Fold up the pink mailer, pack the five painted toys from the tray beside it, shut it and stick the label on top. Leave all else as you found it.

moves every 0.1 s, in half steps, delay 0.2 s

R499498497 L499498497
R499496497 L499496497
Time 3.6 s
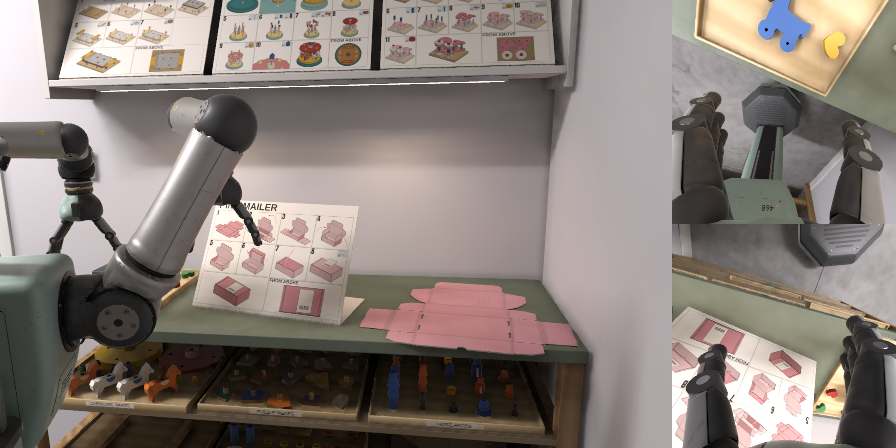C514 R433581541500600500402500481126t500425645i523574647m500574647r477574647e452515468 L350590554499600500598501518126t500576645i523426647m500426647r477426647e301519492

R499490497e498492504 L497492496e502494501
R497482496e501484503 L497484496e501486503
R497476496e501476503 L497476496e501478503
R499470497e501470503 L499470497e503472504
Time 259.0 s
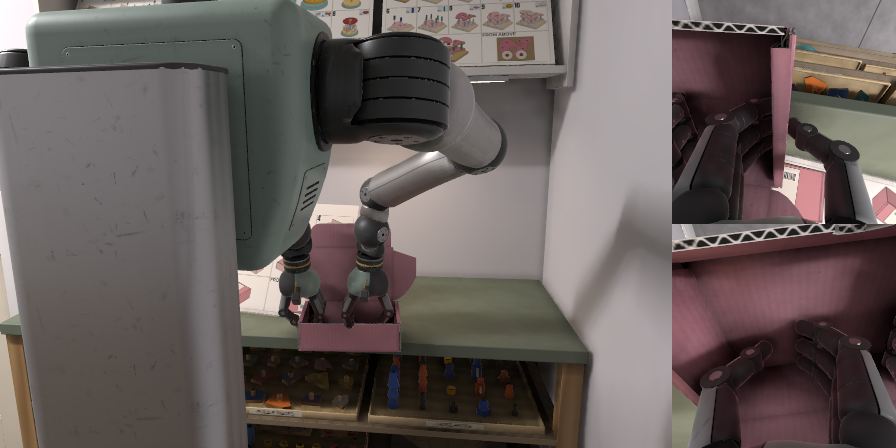C514 R512631536495599513401494509025t500478645i523521647m500521647r477521647e556525476 L478629538506598517401504510003t500510641i523489644m500489645r477490644e407533510

L498524499
hold
L499528498498498509500
L500530500496498516500
L500534500495498518500
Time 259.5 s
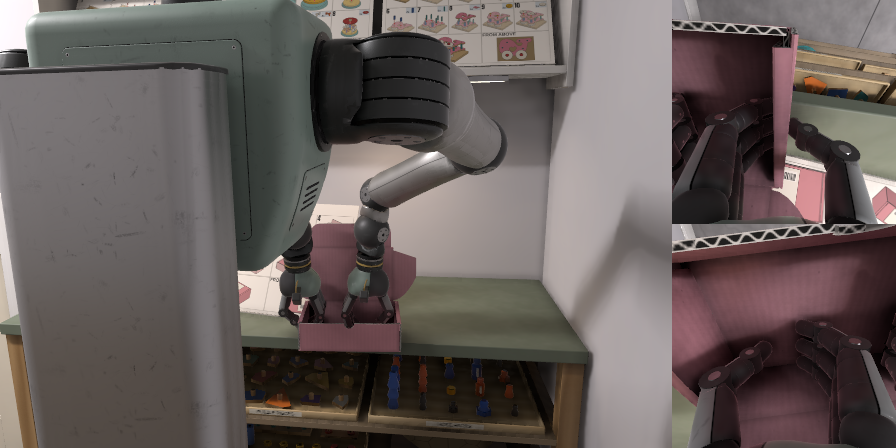C514 R512631536495599513401494509026t500477645i523521646m500521647r477521647e556525476 L478629538505598517401504510003t500510641i523489644m500489645r477490644e409533510

L500534500496498518500
L499532498497498513500
Rt500496502 L498530499
Ri500508502
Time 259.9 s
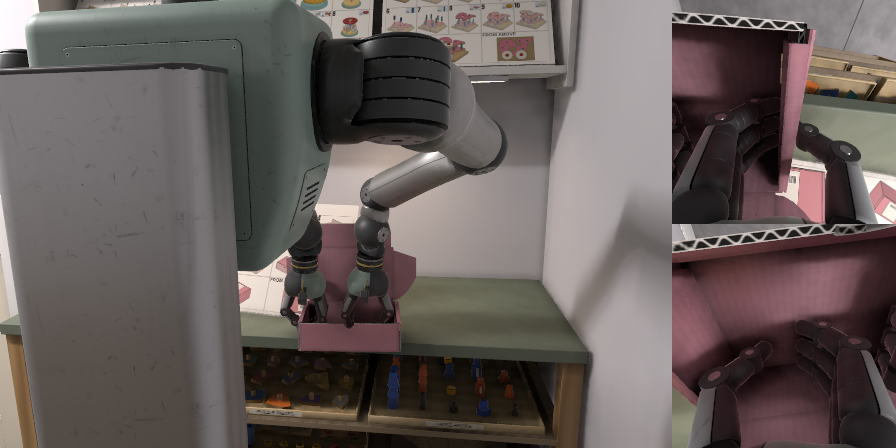C514 R512631536495599513401493509026t500477644i523521646m500521647r477521647e556525476 L479630538494599515401493509003t500511641i523490644m500490644r477491644e418532508

hold
Lt500482492i500508498m500508497r500508498
L496526499499500498500t500494497i500503499m500503499r500503499
L495522497499500496500t500501500i500499500m500499500r500499500
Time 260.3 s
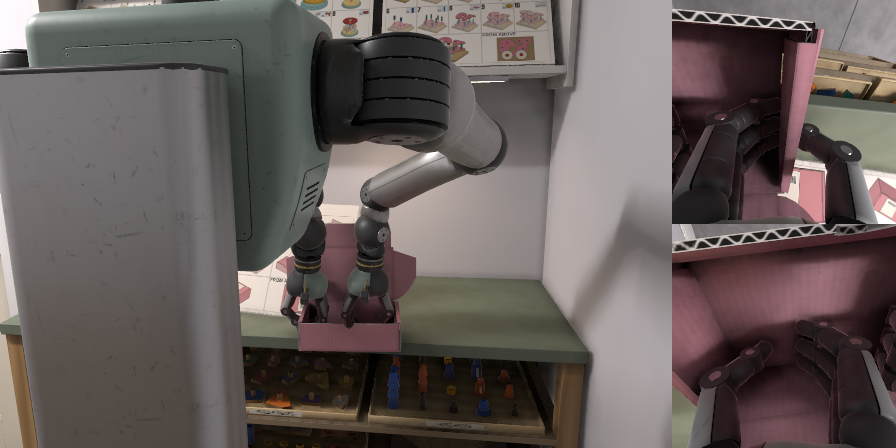C514 R512631536495599513401494509025t500478645i523521646m500521647r477521647e556525476 L479630538493599515401492509003t500511642i523490643m500490644r477491644e419532508

L495516497498502494500
L495510497500502494500t500499500i500497502
L495504497502502493500m500499500r500499500
L495502497500502494500t500498499m500499500
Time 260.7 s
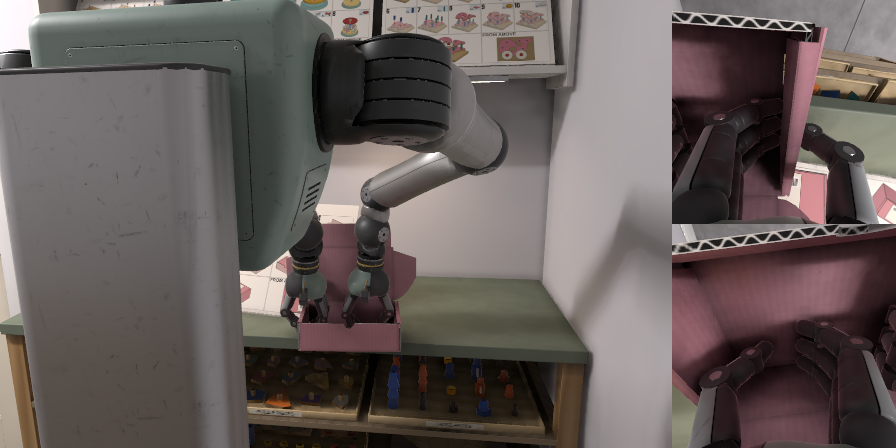C514 R512631536495599513401494509024t500479644i523522646m500521647r477521647e557525476 L479631538499599515400497509007t500515642i523491641m500490644r477490644e414533509

Rt500494503i500506503 L495502497i500497502
Li500497502
Lt500497499
Rt500494502
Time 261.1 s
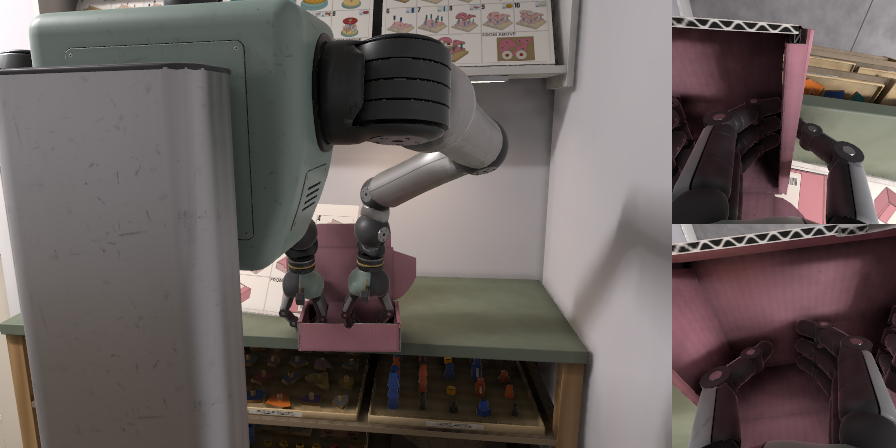C514 R512631536495599513401494509025t500478645i523521647m500521647r477521647e557525476 L479630538502599515400500510008t500514642i523489643m500489644r477489644e411533510

Lt500497499i500497502
Ri500506502
Lt500497498
L498502499502500499500
L498502499501500498500
L498500499499500496500i500497502
L498500499499500496500
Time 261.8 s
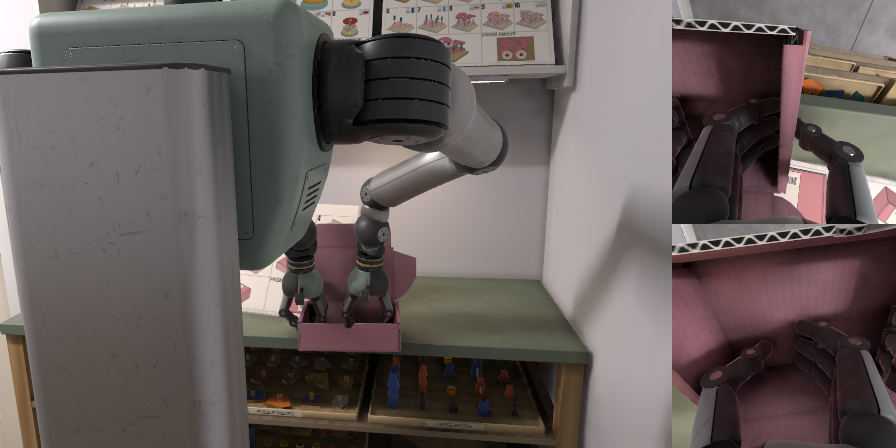C514 R512631536495599513401494509025t500478645i523521647m500521647r477521647e557525476 L478630538503599515401502510007t500513641i523488644m500488644r477489644e410533510

L499500498
Rt500494501i500506501 Lm500501500
hold
Li500499500
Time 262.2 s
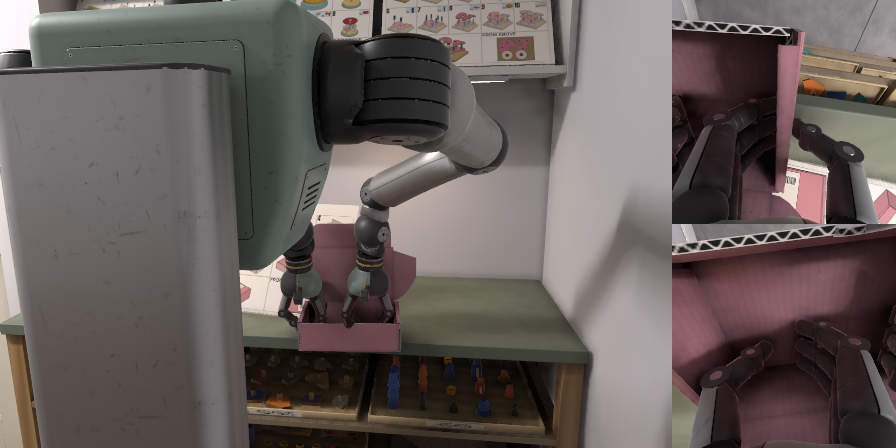C514 R512631536495599513401494509025t500478644i523521646m500521647r477521647e557525476 L478630538504599515401503510007t500513641i523487644m500488645r477488644e408533510

Lt500499500i500497501m500499500r500499500
Rt500494502 L499500498499500498500t500505501i500491501m500493501r500493501
L500498500t500511502i500487502m500488501r500489501
Ri500506502 L500498500501502498500t500514503i500486502m500490501r500490502e499494502
Lt500509503i500488502m500494501
L498498501499500498500i500495501
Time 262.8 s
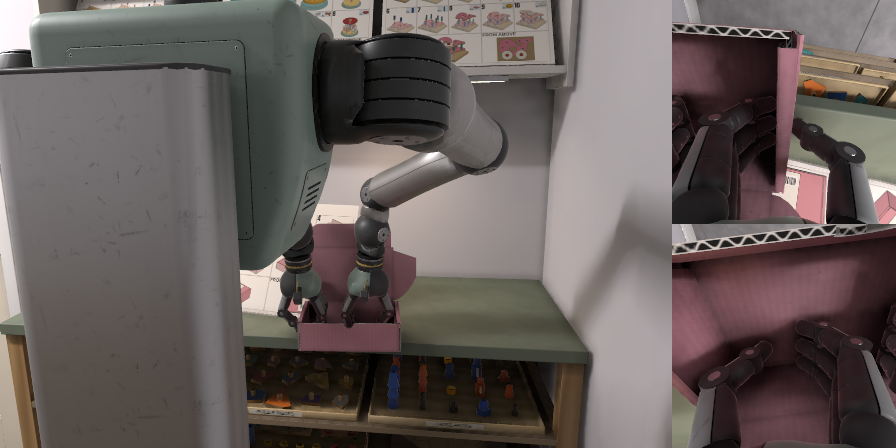C514 R512631536495599513401494509025t500478644i523521646m500521647r477521647e557525476 L478630538506599515401504511024t500521643i523477646m500479646r477480645e407533510

Li500498501r500498501
Li500502500
Li500504500
Rt500494503i500506503 L500496500
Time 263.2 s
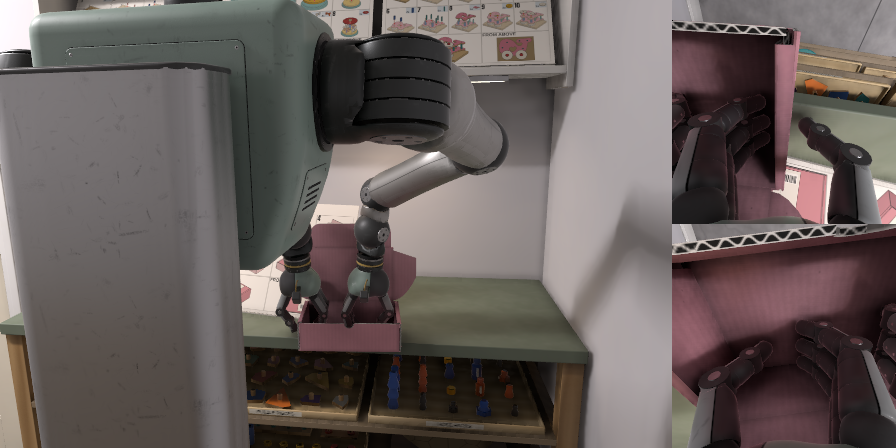C514 R512631536495599513401494509025t500478644i523521646m500521647r477521647e557525476 L478630538507599515401505511031t500526645i523472647m500477646r477476647e407532510

L500472500497500503500
L500442500493500504500
L502422501489498507500i500501500e525436514
Ri500506502 L501422502488498509500e537418515
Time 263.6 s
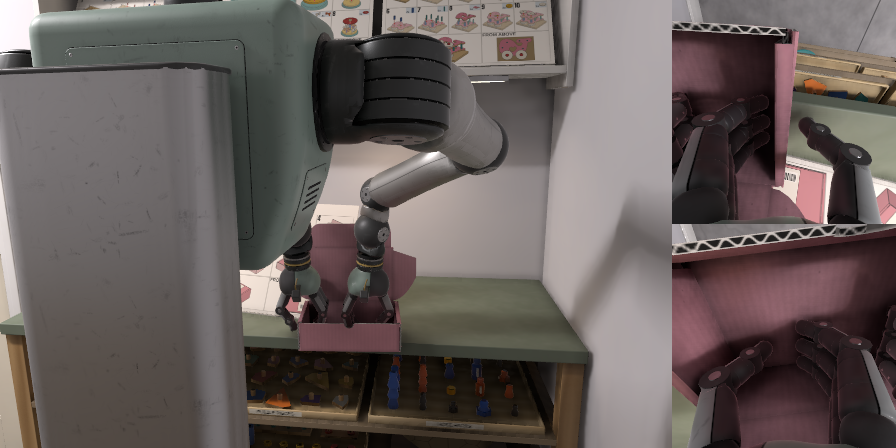C514 R512631536495599513401494509025t500478645i523521647m500521647r477521647e557525476 L478625538506599513401504511031t500526645i523475647m500477646r477476647e407529511

L501446502e527444509
L499482498497500503500e513478503
L498500499e508496500
hold
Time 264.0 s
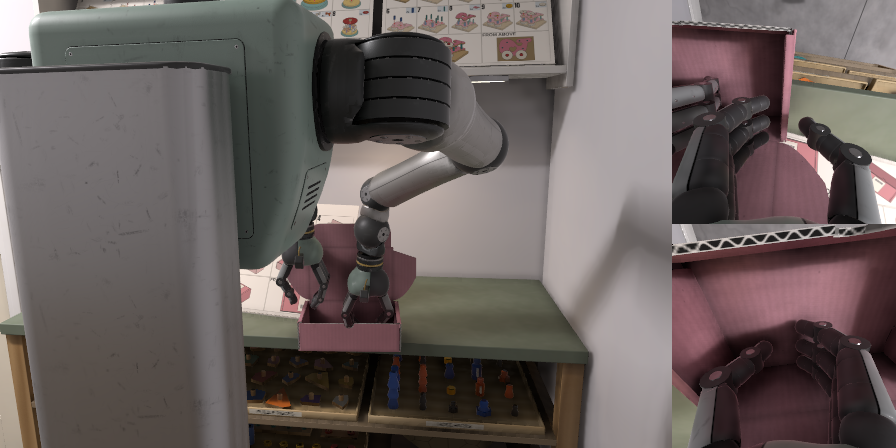C514 R512631536495599513401493509025t500478645i523521647m500521647r477521647e557525476 L478612538501600507400500510031t500526645i523476647m500477646r477476647e411517513

Rt500494502 Lt500498500i500502500m500501500r500502500
L498502501t500495500i500506500m500504500r500505500
L494502502r500505500e502494501
Lt500495500i500506500m500504500r500505500
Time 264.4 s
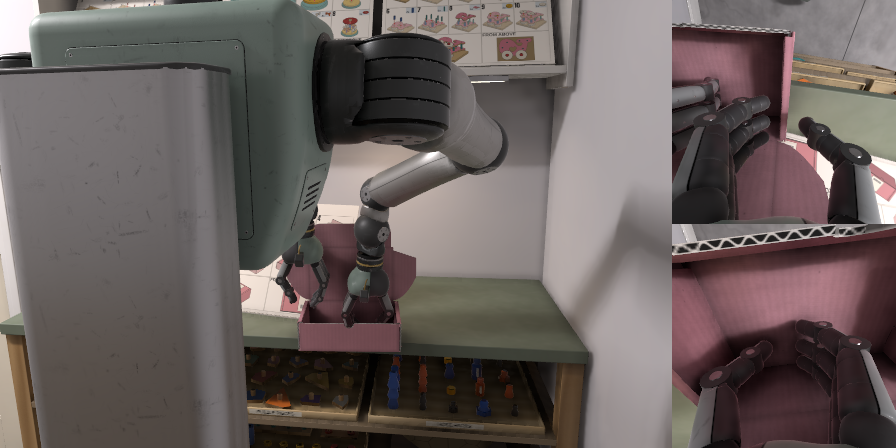C514 R512631536495599513401494509025t500478645i523521647m500521647r477521647e557525476 L478612538501600507400500510030t500525645i523477647m500477646r477477647e412517513

Lt500495500i500506500m500504500r500505500
Lt500495500i500506500m500504500r500505500
Lt500495500i500506500m500504500r500505500
Lt500495500i500506500m500504500r500506500
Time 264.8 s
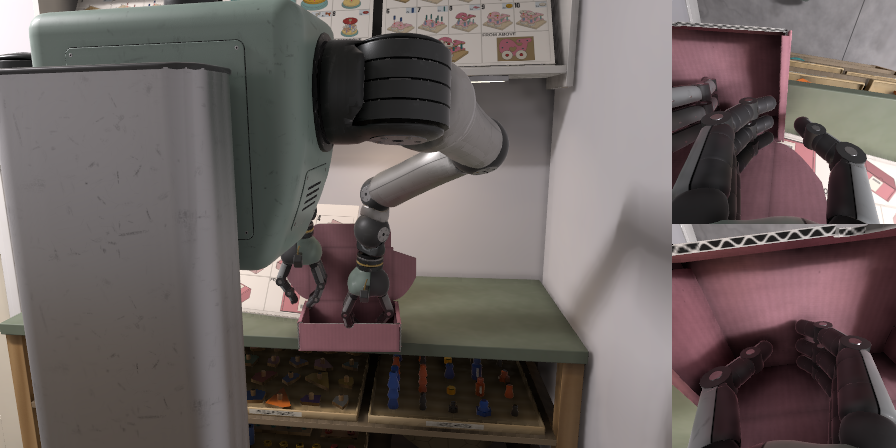C514 R512631536495599513401494509025t500478645i523521647m500521647r477521647e557525476 L478612538500600507400500510020t500519645i523484647m500482646r477483647e411516514

Lt500495500i500506500m500504500r500506500
Lt500495500i500506500m500504500r500506500
L499500498t500495500i500506499m500504500r500506499
L499510498t500495500m500504500r500506499
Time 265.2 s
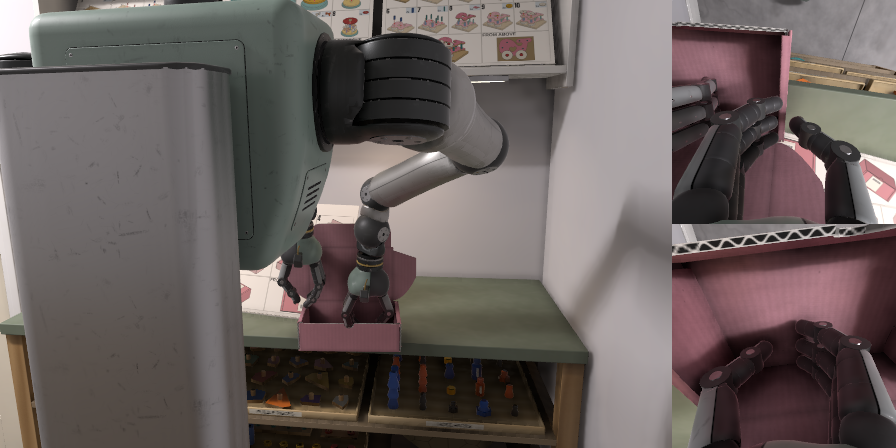C514 R512631536495599513401494509025t500478645i523521647m500521647r477521647e557525476 L478612538500600507400500510010t500514645i523491647m500486646r477490647e411516514

Rt500494501i500505501 L500520500t500495500m500505500r500504500e508502498
L498524501t500495500i500501500m500505500
L498524499m500505500
L496532499t500497499m500501500r500501500
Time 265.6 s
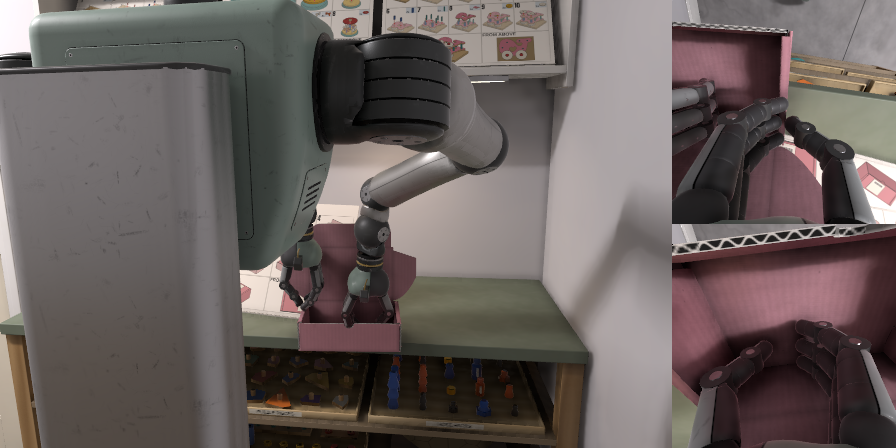C514 R512631536495599513401494509025t500478645i523521647m500521647r477521647e557525476 L478615538501600507400500510000t500508645i523498645m500491647r477495646e412516513

L492538500t500495497i500498502m500503498r500501500
L489538499t500485492i500501501m500508496r500504498
Lt500477486i500505499m500514494r500509497
Lm500514494r500508497
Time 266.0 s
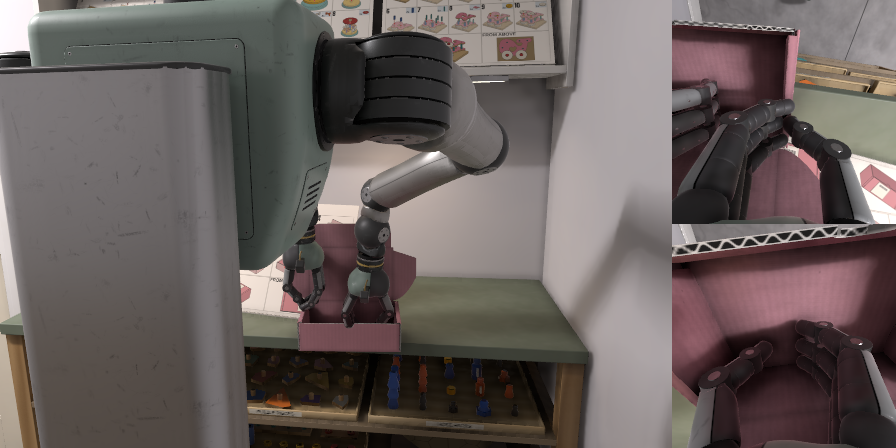C514 R512631536494599514401493509025t500478644i523521646m500521647r477521647e556525476 L478616538501600507400500510000t500506644i523503642m500492647r477501643e413517513

Rt500495503 Lt500485492i500501500m500514495r500504499
hold
Ri500505503
L499530498499500502500
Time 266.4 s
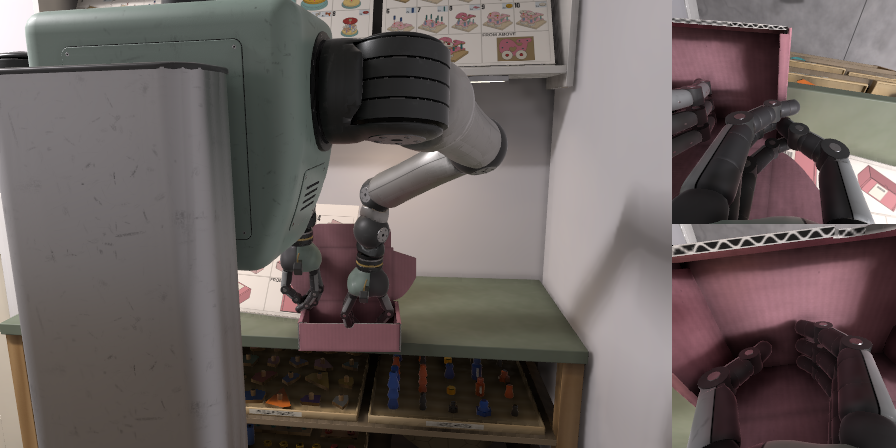C514 R512631536495599513401494509026t500478645i523521646m500521647r477521647e556525476 L477616538501600507400500509000t500501641i523507641m500488647r477508641e412517513

Rt500495502 L501532498498500509500
L501534498500500515500
L501538498500500516500
L501538498500500516500
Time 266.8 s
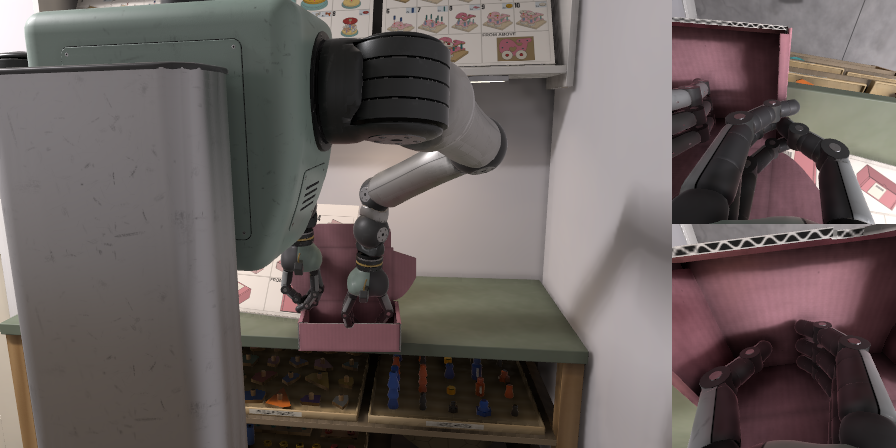C514 R512631536495599513401494509026t500477645i523520647m500521647r477521647e556525476 L478617538497600507400496509000t500501641i523506641m500488647r477508642e417517512

hold
Rt500496502 L499538498
Rt500496501i500506501
hold
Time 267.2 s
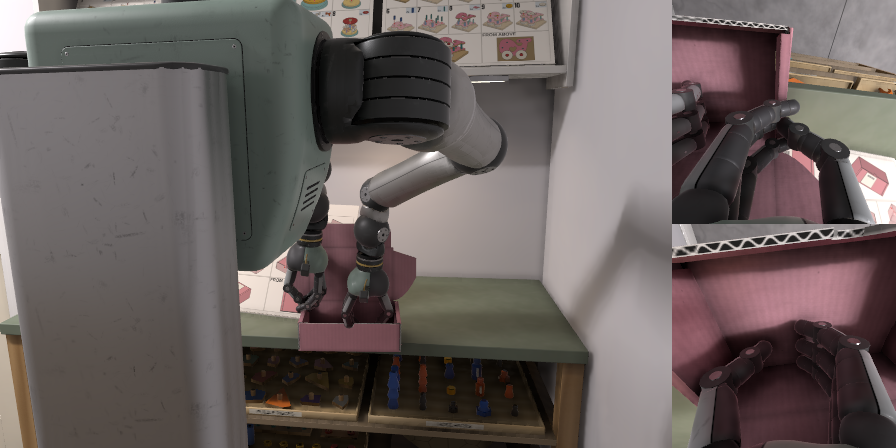C514 R512631536495599514401493509026t500477645i523520647m500521647r477521647e556525476 L478617538489599508401488508000t500501641i523506641m500488647r477508642e423517511

R501516496t500495501i500508501m500502500r500501500 L499534498t500491496m500510497
R500500494t500494501i500508501r500502500 L499520498498502494500t500498499m500503499
R500476494i500508502 L499504498497502490500t500501500m500500501
R500440494t500494501i500503500 L499490498499500488500i500499500m500499500r500499500
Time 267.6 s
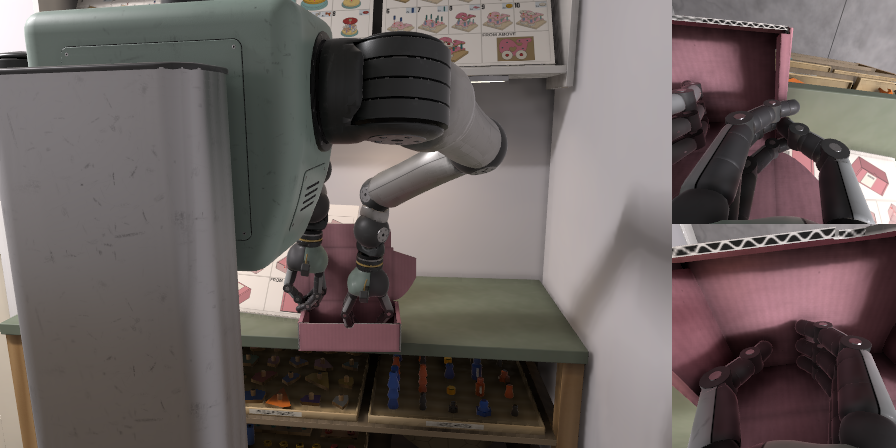C514 R512631536495599513401494508028t500476645i523525647m500522647r477522647e557525476 L478617538490599508401490509000t500501641i523506641m500488646r477508642e421517511

R503412487t500501500i500497499 L499478496501500487500t500501500i500498500m500498500r500498500
R502402477500496500500i500495499 L497478490501502489500i500498500r500498500
R500414471499486498500t500503499e523448492 L499486490504502491500t500507502i500489503m500496500r500489503
R499444467501468496500 L498494492504500491500t500513503i500483504m500494500r500482504
